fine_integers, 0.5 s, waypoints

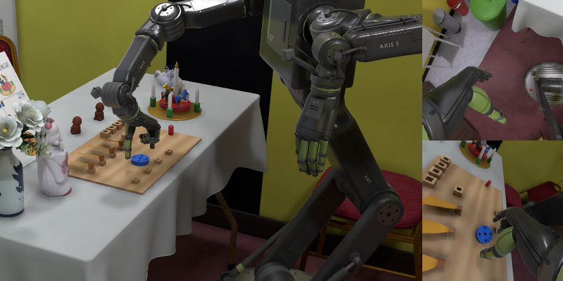R 436 -108 790, 0 0 -100, -82 -57 0, 54, tips 15 -1 125, 15 94 125, 6 43 74, -10 40 66, -21 39 60. L 142 431 1029, -47 -32 -82, -68 -47 57, 96, tips 15 12 123, 21 -106 124, 4 -106 125, -13 -107 122, -28 -104 102. Base. Camera 721 1685 1635, -24 -88 -41, -97 24 6
43624,-10778,79009,-27866,14478,22,5425,1480,-69,12471,1547,9373,12500,641,4338,7424,-976,4004,6615,-2100,3920,5950,14171,43086,102886,22903,-11985,-3753,9600,1508,1199,12309,2108,-10565,12424,400,-10619,12530,-1252,-10691,12154,-2812,-10437,10222,0,0,0

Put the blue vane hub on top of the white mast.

43515,-10914,79016,-27861,14485,17,5426,1485,-72,12471,1621,9443,12564,643,4334,7427,-984,3999,6556,-2070,3925,5957,14187,43082,102884,22921,-11995,-3745,9600,1508,1199,12309,2108,-10564,12424,400,-10618,12530,-1252,-10691,12154,-2812,-10437,10222,2,11,0
